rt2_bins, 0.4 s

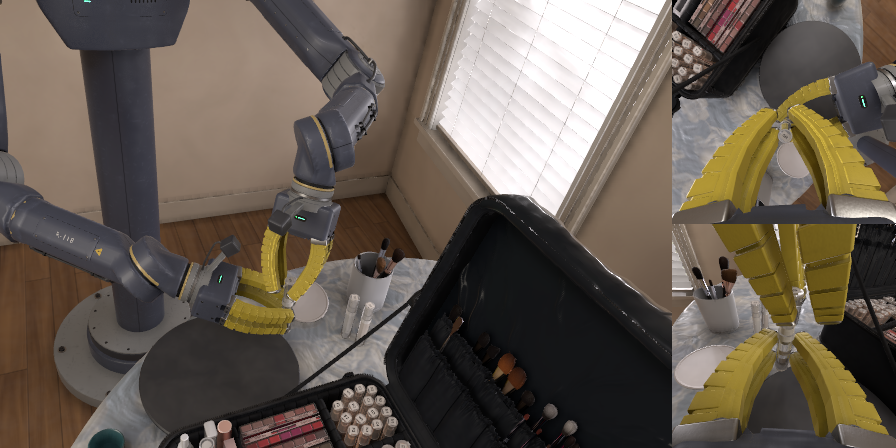R 739 82 854, 53 81 -25, 83 -55 0, 15. L 745 64 921, 24 -28 -93, -77 -64 -1, 12. Camera 1237 -259 1505, -63 50 -60, 52 84 16

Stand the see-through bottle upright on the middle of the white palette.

0 128 128 128 128 128 128 255 128 127 146 128 129 128 255
